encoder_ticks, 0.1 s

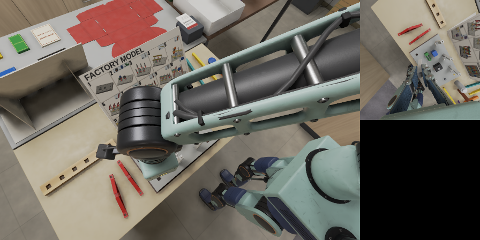R joints -37 28 15 99 -8 55 -18, 360 364 275, -1 -1 -100, 95 -30 -1, 13. Torso joints 455. Base. Camera 295 400 741, 24 -32 -92, -63 -77 10
1632,2364,2214,3177,1954,2676,1840,13,455,0,0,2048

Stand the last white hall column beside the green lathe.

1630,2409,2241,3206,1914,2609,1742,0,455,0,0,2048
